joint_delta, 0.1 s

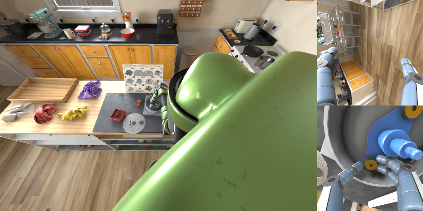R joints 46 13 80 37 -109 71, 431 -491 72, 0 0 -100, -33 -94 0, 27, tips 0 -23 146, 12 21 147, -12 22 147. L joints 30 -18 140 0 -107 0, 408 408 267, 71 41 -57, -49 -28 -82, 126, tips 0 75 145, 12 -74 147, -12 -74 147. Torso joints 768. Base. Head -54 56. Camera 75 -59 922, 33 -45 -83, -81 -59 0

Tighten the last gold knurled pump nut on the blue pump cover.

R500502497500498500501t500500500i500500500m500499500 B500500500
